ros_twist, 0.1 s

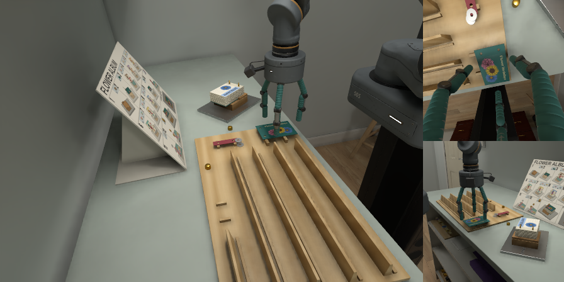R 332 -99 53, 0 0 -100, 48 -88 0, 100. Camera 606 514 461, -9 -81 -58, -98 17 -9

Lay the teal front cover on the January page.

twist: {linear: {x: 0.003, y: -0.005, z: -0.040}, angular: {x: 0.00, y: 0.00, z: 0.00}}
gripper: {position: 0.100}
